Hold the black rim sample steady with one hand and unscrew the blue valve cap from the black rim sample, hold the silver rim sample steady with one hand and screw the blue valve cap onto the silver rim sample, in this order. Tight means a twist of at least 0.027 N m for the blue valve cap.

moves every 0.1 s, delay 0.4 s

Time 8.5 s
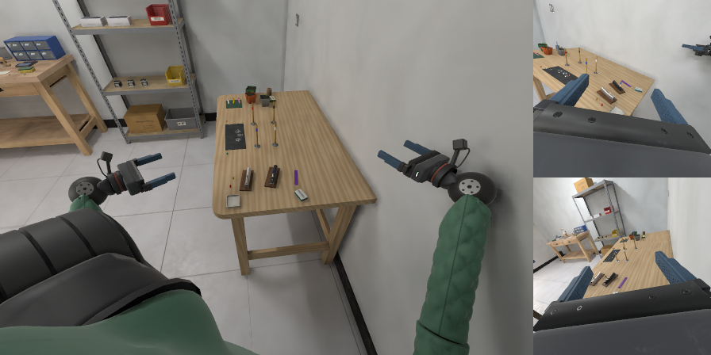C545 R599605388453507588588505547110e589674245 L421621389579507560560501420110e400677247

R500498498 L500498498
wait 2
Re502502505 L501498499e497505505
Re503505507 Le496508507
Re503507508 Le494510508
R501497499e503507508 Le493509508
Re504508509 L500497498e493511508
Re505510510 Le492513510
R500498498e505511511 Le491515511
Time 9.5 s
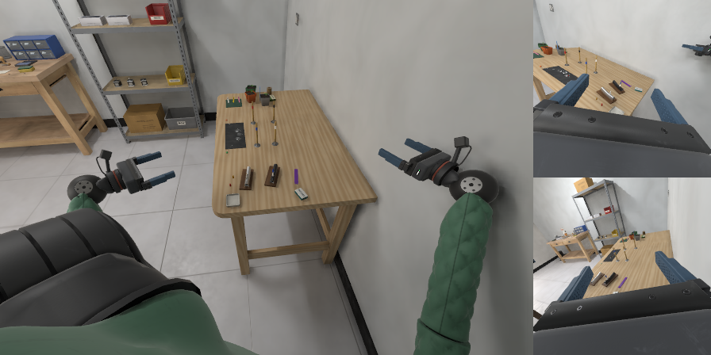C545 R599602388453507588588504547110e589673245 L422619389579507560561501420110e399676248

Re506512512 Le490516512
Re506513513 Le489517513
Re507513513 Le488518513
Re507513514 Le488517514
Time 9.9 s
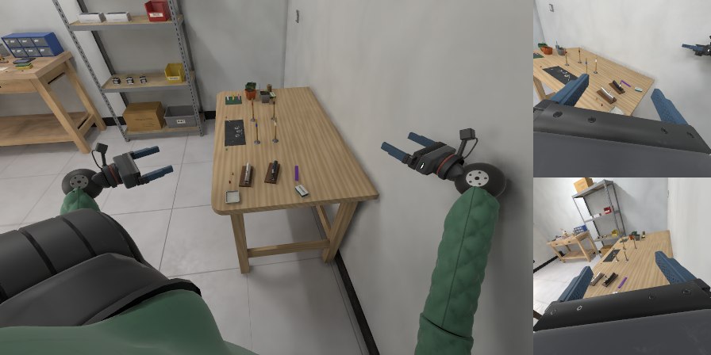C545 R599596388453507588588504547110e591671248 L422613389579507560560501420110e397675250

Re506513514 Le488517514
Re506513514 Le488517515
Re507512514 Le488516515
Re507512514 Le488516515
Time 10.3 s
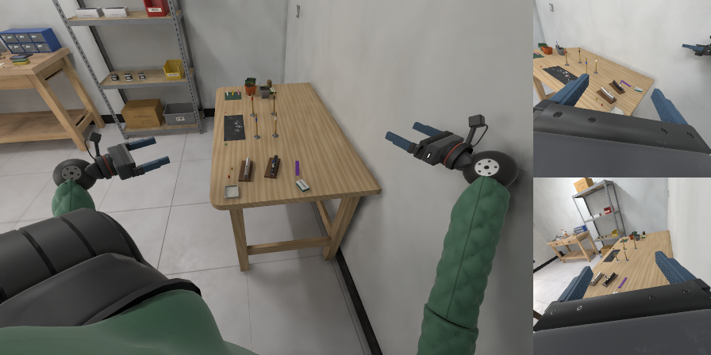C545 R599587388453507588588505547110e594669254 L422603389579507560560501420110e391673255

Re506512514 Le488516515
Re506511514 Le488515515
Re506511514 Le488515515
Re506511514 Le488514516
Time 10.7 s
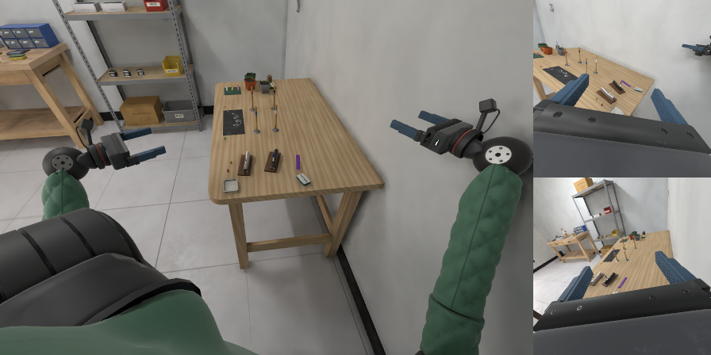C545 R599577388453507588588505547110e597665259 L422594389579507560560501420110e386671260

Re506511513 Le488514515
Re506510513 L500498499e488513515
Re505509512 Le490512514
Re504507510 L500498498e492510512
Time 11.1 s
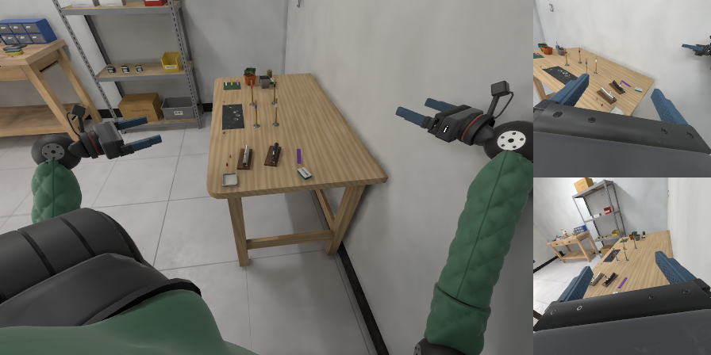C545 R599568388453507588588505547110e600661264 L422585389579507560560501420110e381668265

R500499498e503505508 Le494507509
Re502505506 Le495506507
hold
Re501502504 L500499499e497504505
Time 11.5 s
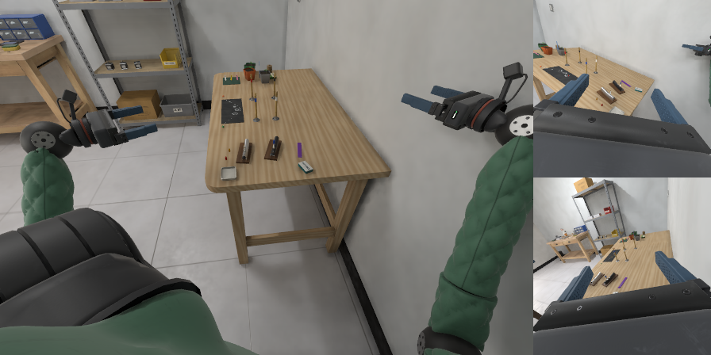C545 R599561388453507588588505547110e602657267 L422578389579507560560501420110e378665269

hold
hold
hold
hold
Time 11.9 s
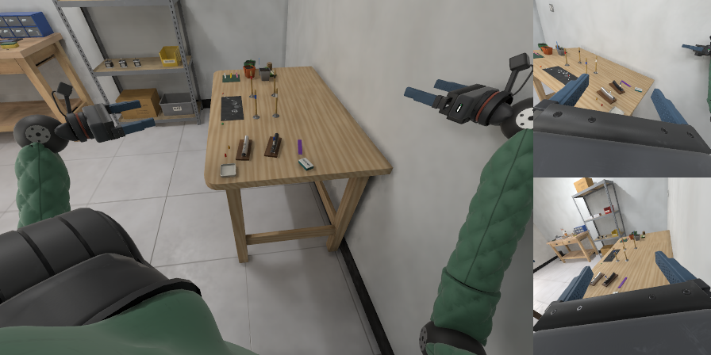C545 R599558388453507588588505547110e603655269 L422575389579507560560501420110e376664271

hold
R494505501502500494500 L509502504507501510500
R486511504503501487500 L518506510514503521497
R477519508504502479500 L529510517522506532500
R470524510505502473500 L536513522529509541487
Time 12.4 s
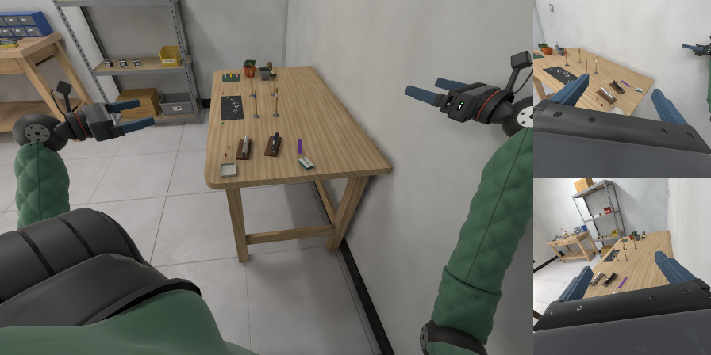C545 R599557388453507588588505547110e603655270 L422574389579507560560501420110e375664272

R467526511505501470500 L540515524532513546500
R467525511505500469500 L540515524531517547490
R468525511504499470500 L539514523530520546500
R468526511503498470497 L540514524529523545491
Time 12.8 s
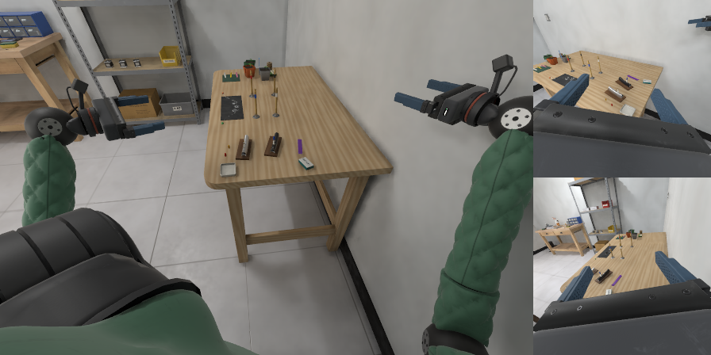C545 R594561390456512589588488546110e604656268 L428577393579517559553530421107e371660277

R469526511502497470500e517489503 L539514523528526543500
R470525512502497471489e517487506 L538513523526528542490e468430555
R471523511501496472500 L536512521523529538500e473425555
R474521510500496475500 L533511519520529534500
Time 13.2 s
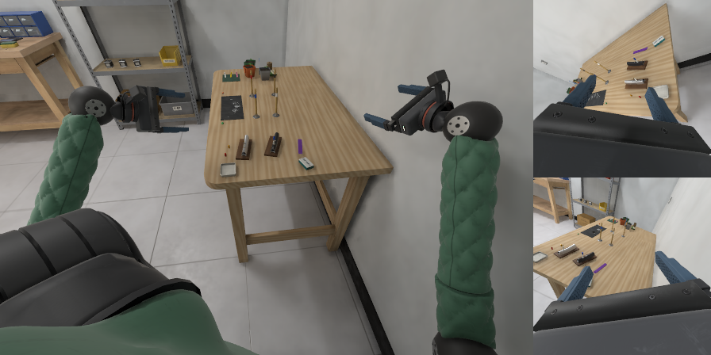C545 R580573396464524590575449543110e609655265 L445583403573541555499581442087e358645292

R475519509500496476492 L531510517518529531490
R477517509500495479500 L528509515515528528500
R479515508500495480500 L525507515512526525500
R481514507499496482492 L524506514511525523490
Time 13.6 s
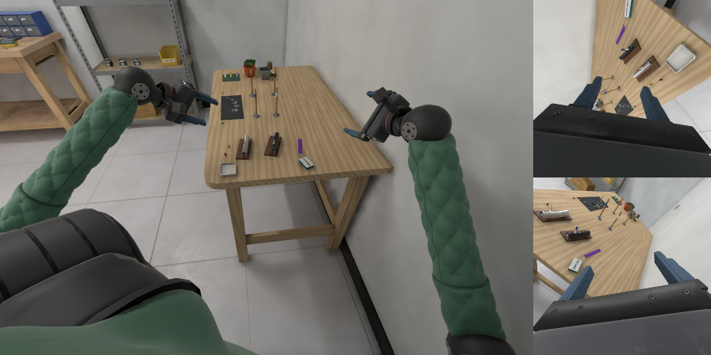C545 R566584402474536589542421544099e617649267 L462590414562563546432573492068e344611318

R483512507499496484500e505484514 L521505512509524519500
R485511506499496486500 L518505510508522516500
R486510506499496486500 L517504509507521515500
R485510505498496486491 L518504509507521516491
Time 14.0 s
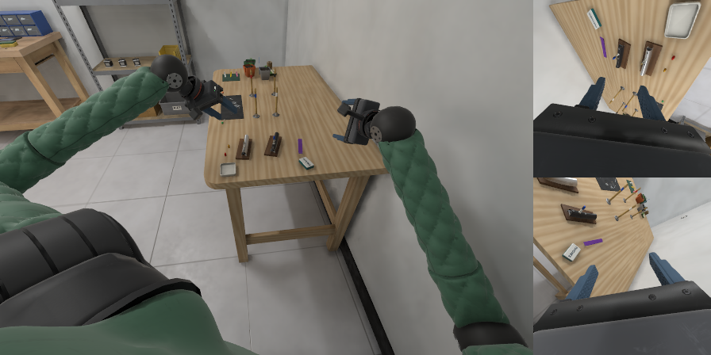C545 R558591405480543588517413546091e619645270 L472594420553575539415543531058e343589332

R485510506498495486500 L519505510506523516500e530409532
R484512507498495485500 L520505511505525515500e538417532
R484511508498495485500 L521505511505526515500e545429532
R482512508497494484492 L522505512505529516491e552436533
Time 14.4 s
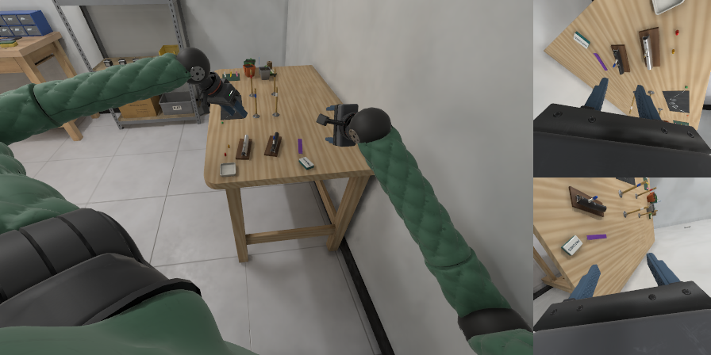C545 R551596409485548586495412548083e620639275 L480598425544583533423517561048e346560345

R479515510496493481500 L525509514505535519500e560446536
R475518512496491477492 L529511517504541521500e570455540
R473519514495490476500 L532515518502546521500e574468541
R473520515494489475492 L532517518500548520500
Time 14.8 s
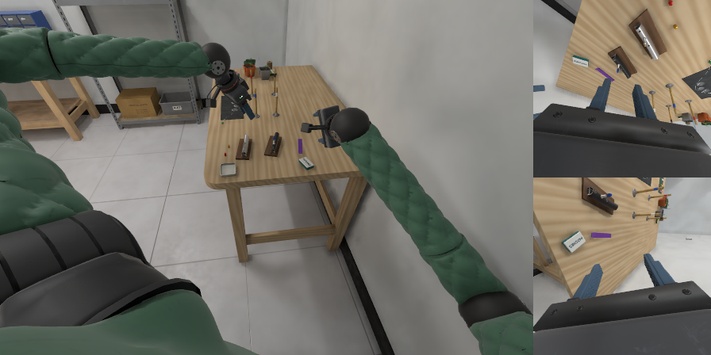C545 R544602412490553584473417549074e620633281 L488601430535590526447496585039e359528356

R471520516493488475500e482466533 L529521517498550518500
R470521516492487474492e478464534 L526526514497551517500
R470521517491486474500e473464534 L518526509496542513500
R470520517490485475500e467467533 L509520503496529508500
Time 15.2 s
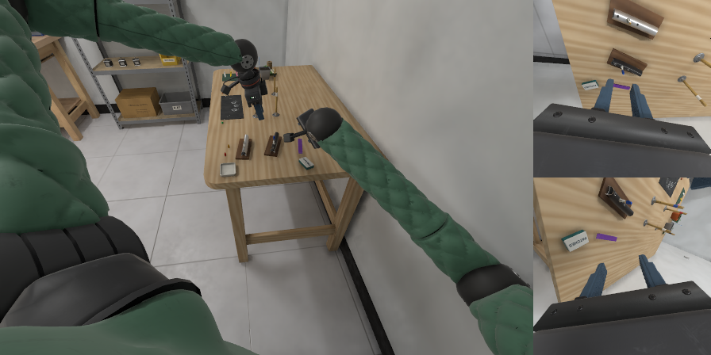C545 R534609418498560580444433549058e618623290 L499606437521597515503484599030e384508370

R470518518491485477500e466471529 L501510500498516504500
R470517517493483479500e466475525
R477514514496485484500e473482518
R485509509498490490500 L501497498
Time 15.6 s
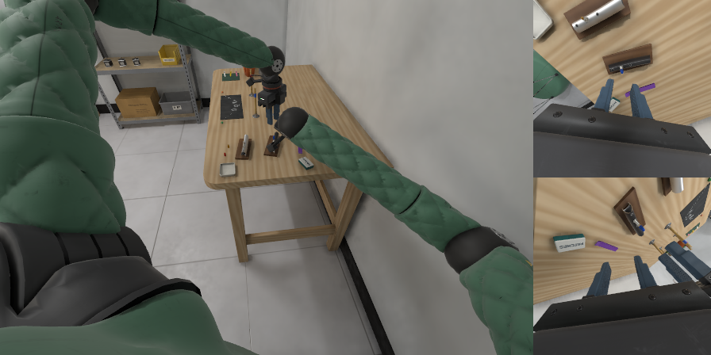C545 R520620426509569572414469541042e607605306 L510618443502600501570498572030e410508382

R493504505499495495500
hold
R500498499500499500500
R500498498
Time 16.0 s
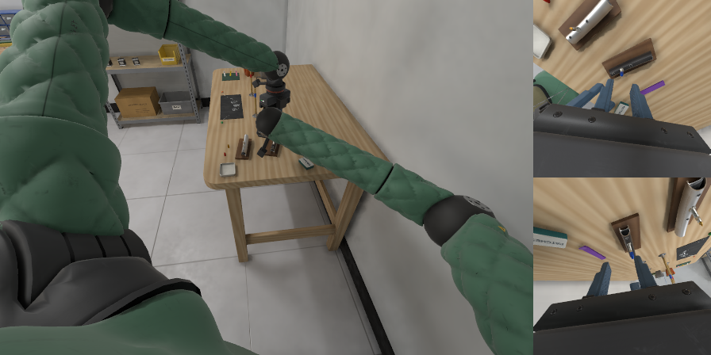C545 R510627432514572568403495524042e600598312 L510620443500600500577500564030e412509383

hold
hold
R500498498
R500497497 L501496497
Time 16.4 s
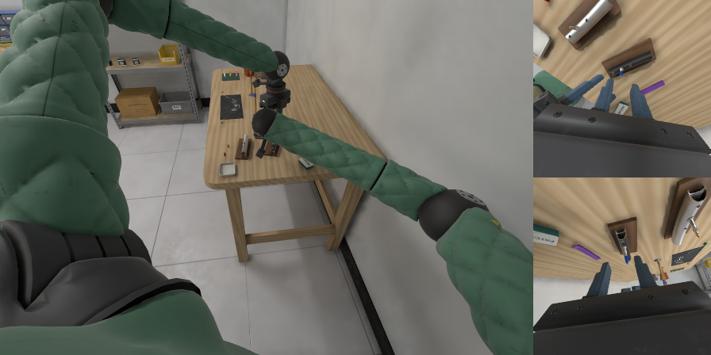C545 R508628434514572568402500520042e597596314 L510620443500600500576500565030e412509383

hold
hold
hold
R500506500 L500501499500515500500
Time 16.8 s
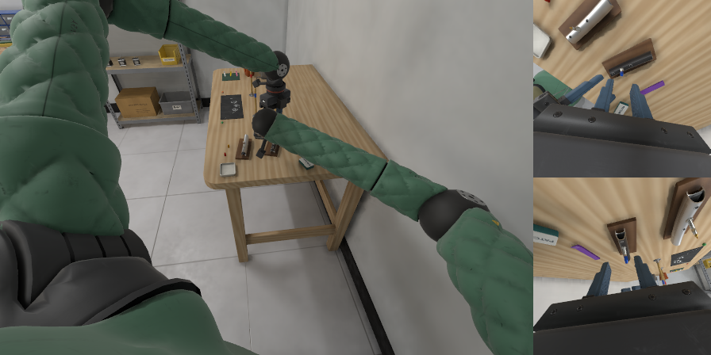C545 R508628434514572568402500520042e598596314 L510620443500600500576500565030e412508383

R501515502500500500497 L500505499500531500497
R501522504 L499509498500542500500e511507506
R502523505 L499510498500545500500e511506506
R501520503 L501508498501547500500e511506506
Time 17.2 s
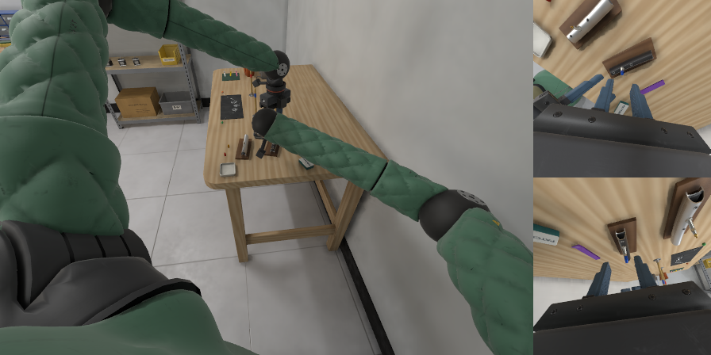C545 R508628434514572568402500520042e598596314 L510619443500600500577500564030e412508383

R501517502500500500497 L500509498500548500496e512506506
R500512501 L500508498500548500500e511508506
R501509501 L499508499500546500500
R501506501 L499508498500538500500
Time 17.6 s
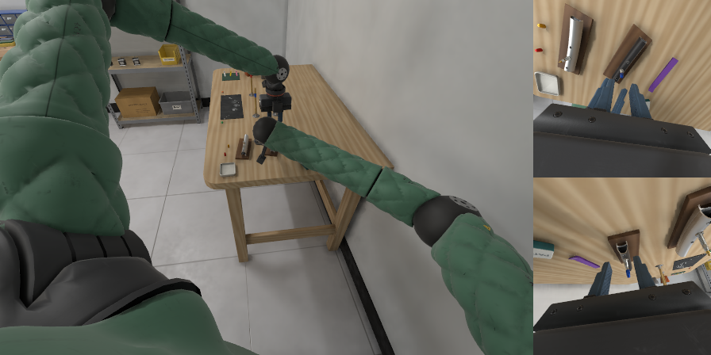C545 R509639436514572568402500520039e595601313 L510624443500600500600500501027e413510384

R500504500500500500464 L499505498500528500500
L500501498501515500500
hold
L501498499500501500500
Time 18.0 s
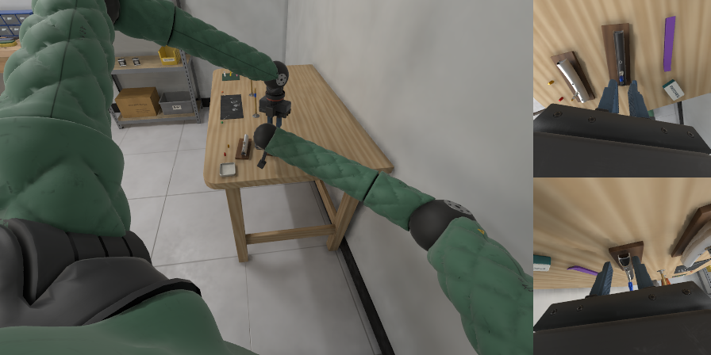C545 R509643437514572568402500520036e594603312 L510628443500600500584500446023e413511385

L500498499
R500500499
R500501499
hold
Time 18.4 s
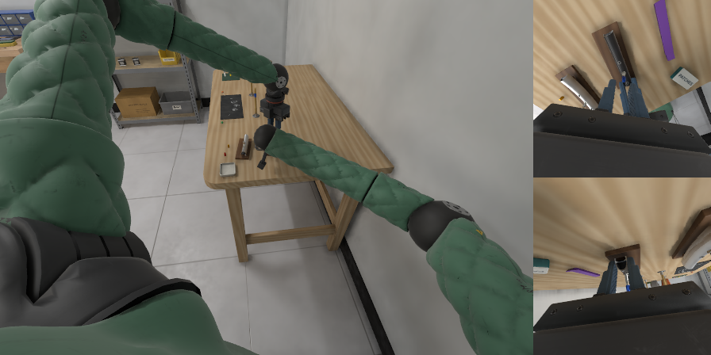C545 R509644437514572568402500520019e594603312 L510629443500600500572500431023e413514385

hold
L502503499500500500496
L504507499500500500493
L504509499
L502507499
L500505499
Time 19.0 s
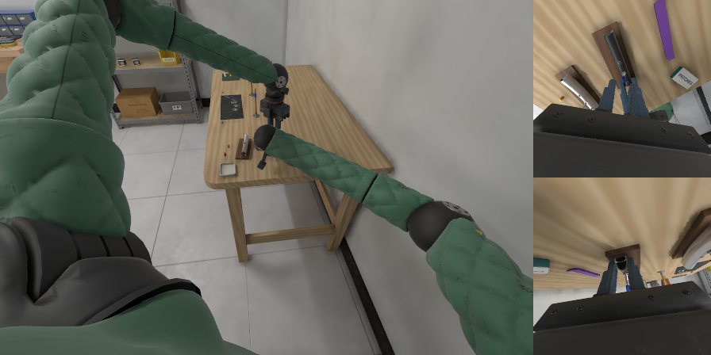C545 R509644437514572568402500520019e594603313 L510629443500600500572500431023e413514385

L500503499
hold
hold
L500498498501500500494
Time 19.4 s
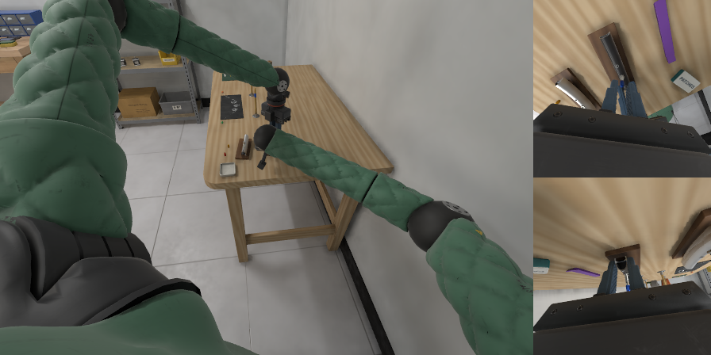C545 R509644437514572568402500520019e594603312 L511633443500600499572500431016e415516387

hold
L500498498500500500494
L500498499500500500497
hold
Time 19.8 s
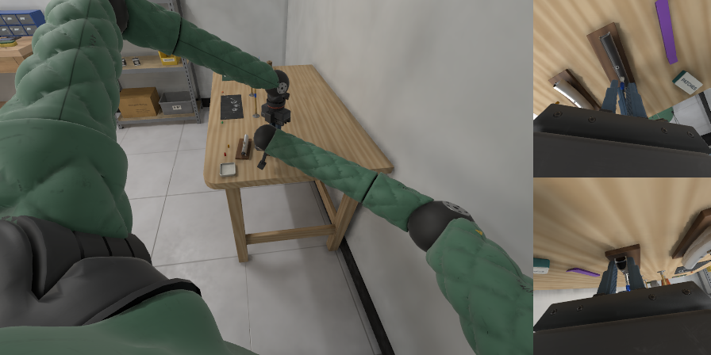C545 R509644437514572568402500520019e594603312 L511634443500600500572500431016e415516387

hold
L500498498500500500497
hold
L500498498500496500500
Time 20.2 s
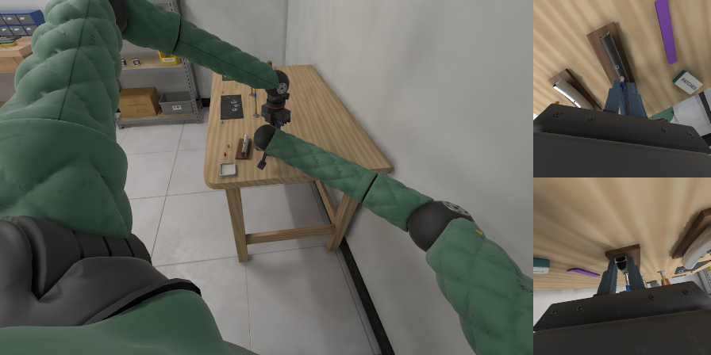C545 R509644437514572568402500520019e594603312 L511634443500600500572500431010e415516387

L500498498500477500500
L500498498500456500500
L500498499500443500500
L500498499500442500500
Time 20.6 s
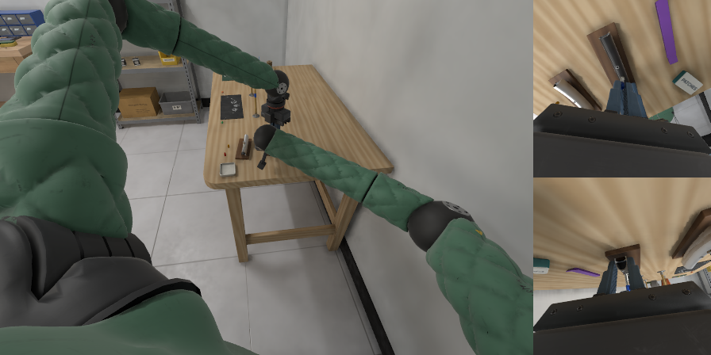C545 R509644437514572568402500520019e594603312 L511634443500600500573500431007e415516387

L500498499500441500500e519490502
L500498499500442500500
L500498499500441500500
L500498499500441500500
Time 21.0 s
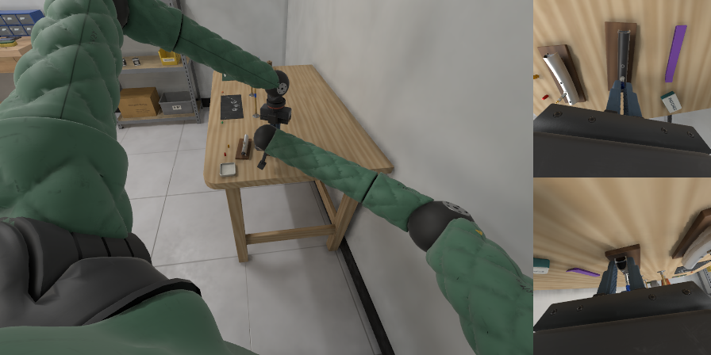C545 R509644437514572568402500520019e594603313 L511634443500600500597500475007e417513386

L499498499500442500500e524488501
L499498499500442500500
L499498498500442501500
L500498498500442501500e529488500
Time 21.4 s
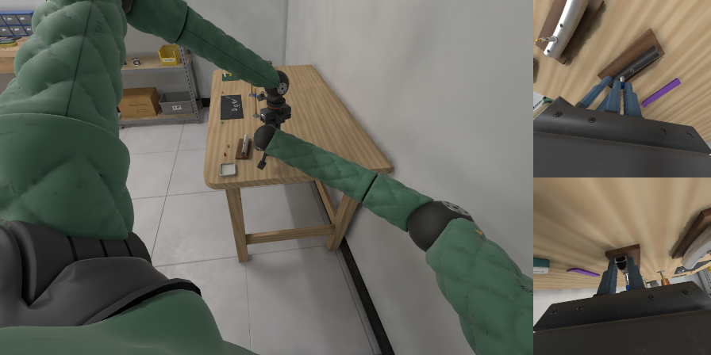C545 R509644437514572568402500520019e594603313 L511634443500600500577500564007e424505385

L500498498500441500500
L500498498500441500500e532488499
L499498498499441500500
L500498498499442501500
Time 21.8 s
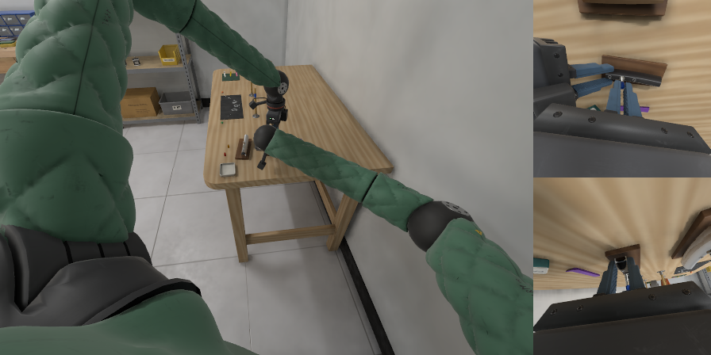C545 R508644437513572568402500519019e594603313 L511634443501600500515500599007e430499384

L500498498500441501500e525498501
L500498498500441501500e516503503
L499498498500441500500e506508505
L500498497500442500500e503510506
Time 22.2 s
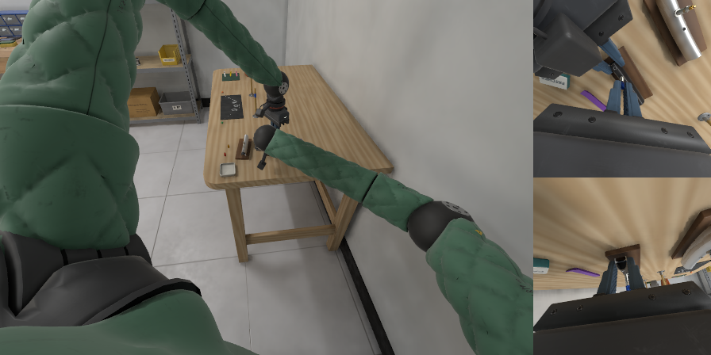C545 R508644437513572568402500519019e594603312 L511634443501600500429501571007e443489381

L500498497500443500500e502511506
L500498497500442500500e502511506
L500498498500441500500e503511506
L501498498499441500500e503511506
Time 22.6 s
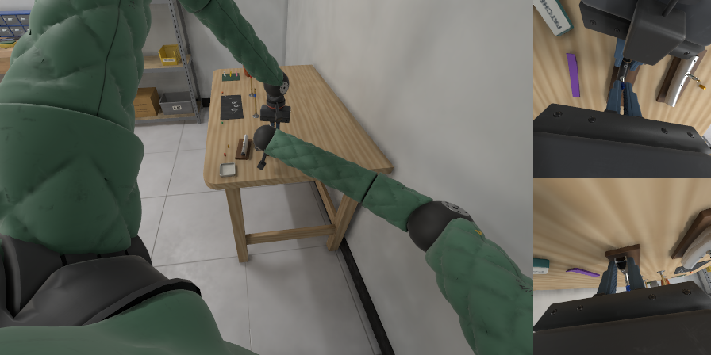C545 R508644437513572568402500519019e593603312 L511634444500600500400500504007e446487380

L501498498499442500500e502511506
L501498498500445500500e502511506
L501498498501464500500
L501498498500486500507
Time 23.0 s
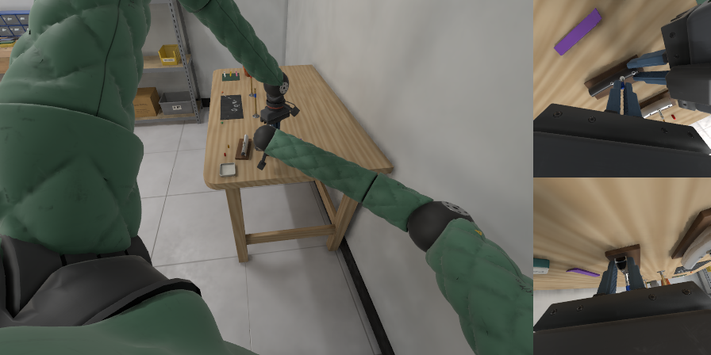C545 R508644437513572568402500519019e594603312 L511634443500600500437500422007e446487380

L501498498500498500500
hold
hold
L500498499500504500500
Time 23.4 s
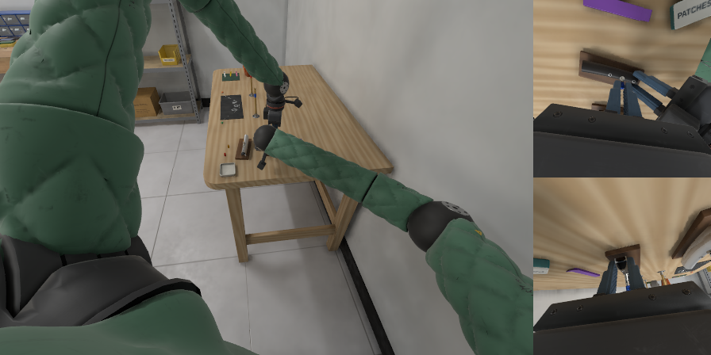C545 R509644437514572568402500520019e594603312 L511634443500600500493500400007e447487380

L500498499500523500500
L500498499500544500500
L499498499500556500500
L500498499500558500500
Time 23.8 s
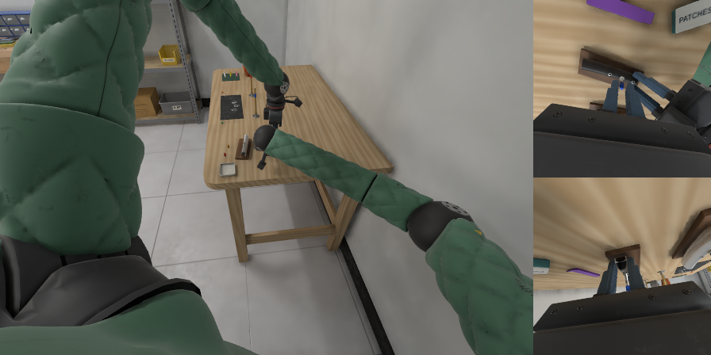C545 R509644437514572568402500520019e594603313 L511634443500600500495500400014e447487380

L500498498500558500500e478529510
L501499498500559500500
L501498499500559500500
L500498499500560500500
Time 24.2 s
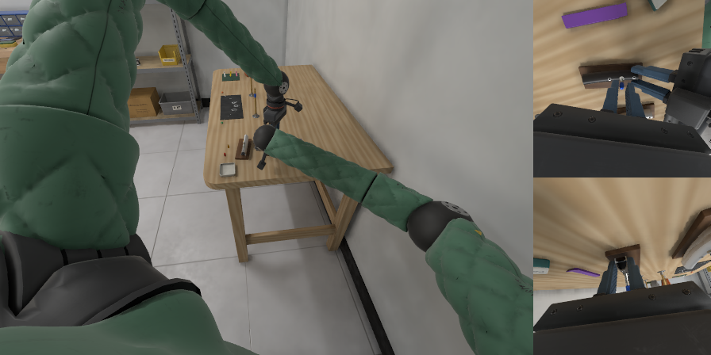C545 R509644437514572568402500520019e594603312 L511634443500600500438500421014e435495383

L500498499500558500500
L500498498500559500500
L500499498500559500500
L500498499500559500500
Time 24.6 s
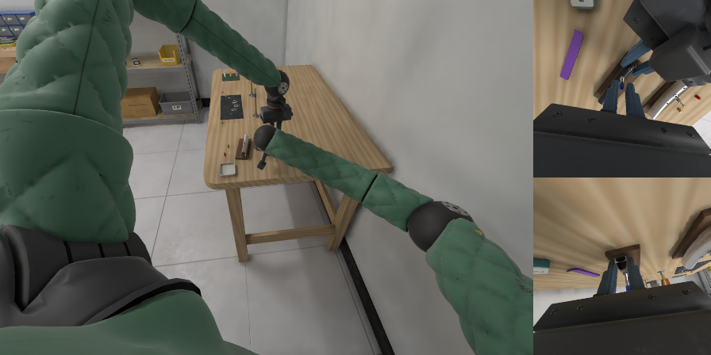C545 R509644437514572568402500520019e594603312 L511634443500600500401500484014e427501385

L501498499500558500500
L500498499501559500500
L500499498501558500500
L500499498500558500500
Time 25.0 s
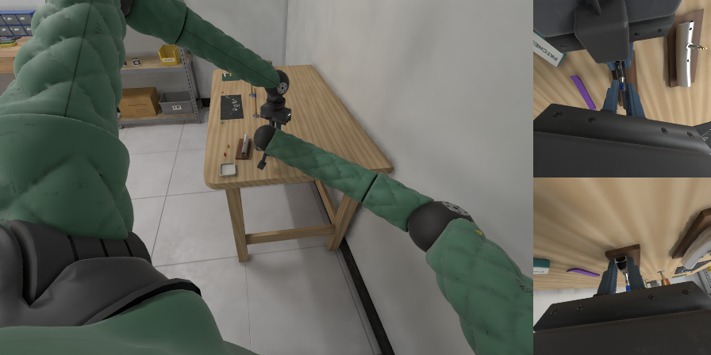C545 R509644437514572568402500520019e594603312 L511634443500600500428500569014e419511386

L501498499500560500500
L501498499500559500500
L500498498500559500500
L500498499501559500500
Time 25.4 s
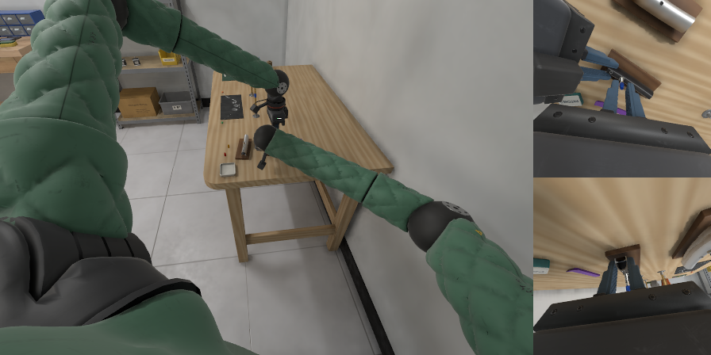C545 R509644437514572568402500520019e594603312 L511634443500600500503500600014e415516387

L500498499501558500500
L500498498500558501500
L500498498500559501500
L500498499500559500500
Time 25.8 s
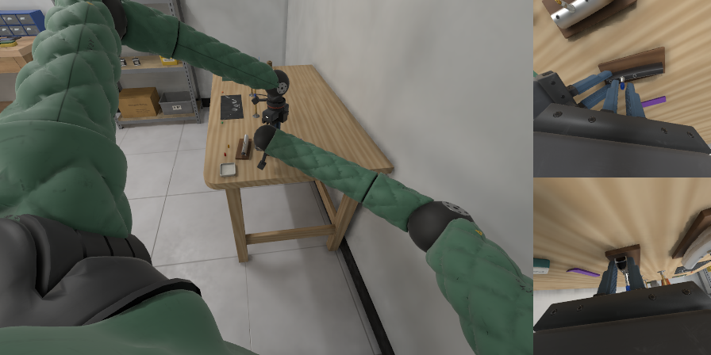C545 R509644437514572568402500520019e594603312 L511634443500600500577500564014e412520387

L500499499500558500500
L500499498500555500500
L500498498500536500500
L500497499500515500500
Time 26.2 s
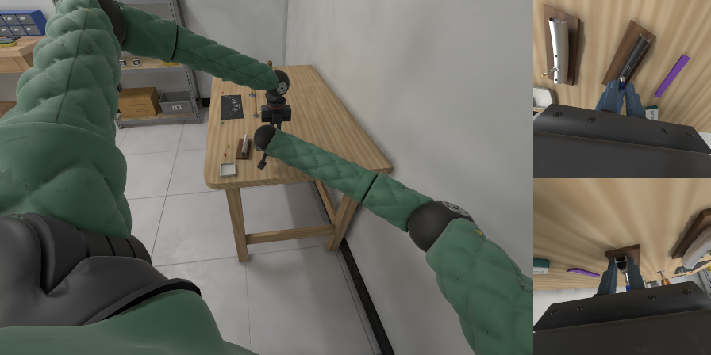C545 R509644437514572568402500520019e594603312 L511634443500600500600500497014e411522387

L500498499
L501498499500500500495
hold
L500498499500499500495
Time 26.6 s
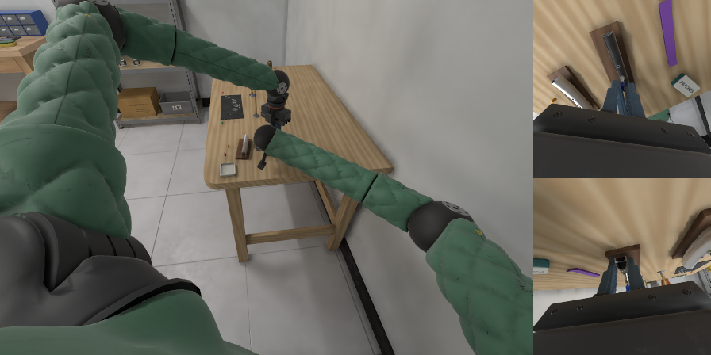C545 R509644437514572568402500520019e594603312 L511634443500600500574500433014e410525387

L500498498501499500496
hold
L500498499500500500497
hold
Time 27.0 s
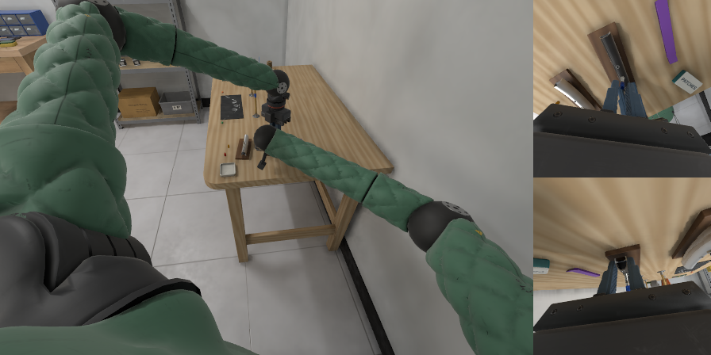C545 R509644437514572568402500520019e594604312 L511634443500600500572500431011e410525387

hold
hold
hold
L500498498500477500500e513494503
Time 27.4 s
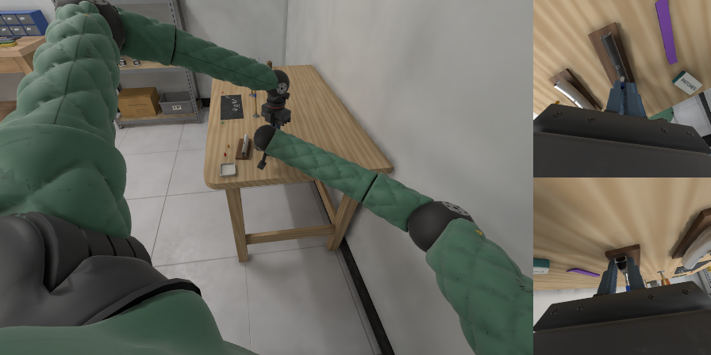C545 R509644437514572568402500520019e594604312 L511634443500600500573500431007e410525387

L500498498500454500500
L500498498500442500500
L500498499501442500500
L499498499500440500500
L499498499500442500500
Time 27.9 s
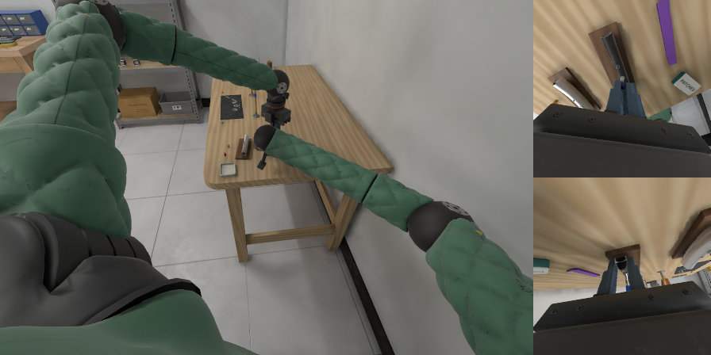C545 R509644437514572568402500520019e594603312 L511634443500600500579500439007e411523387

L499498499500441500500
L500498498500441501500
L500498498500442501500
L500498498500441500500
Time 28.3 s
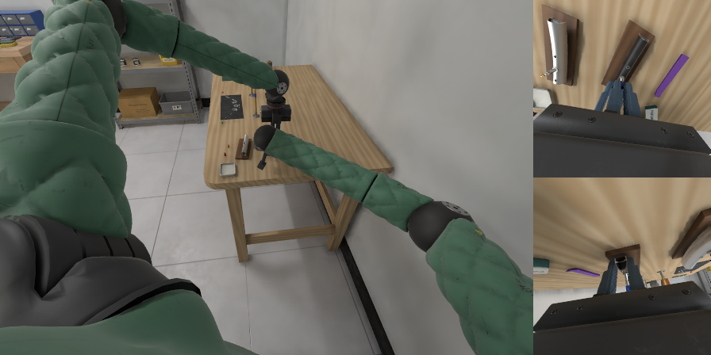C545 R509644437514572568402500519019e594603312 L511634443501600500598499517007e413518387

L499498498500441500500
L499498498500442500500
L500498498500441500500e522490502
L500498498499441500500
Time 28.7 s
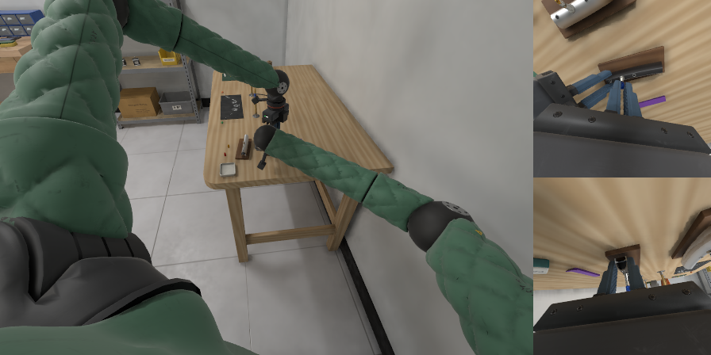C545 R509644437513572568402500519019e594603312 L511634443500600500544500590007e418511386

L500498498499441500500
L500498498500442501500e526489502
L500498498500441501500
L500498498500442500500e529489501
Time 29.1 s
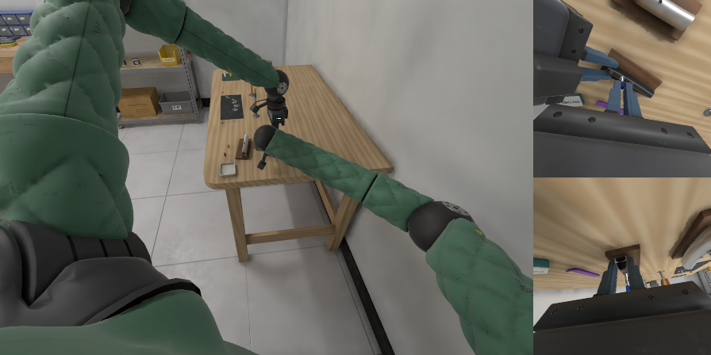C545 R509644437513572568402500519019e594603312 L511634443501600501463500593007e424505385

L500498498500441500500
L500498498500441500500e533488499
L500498498500441500500
L500498498500442500500
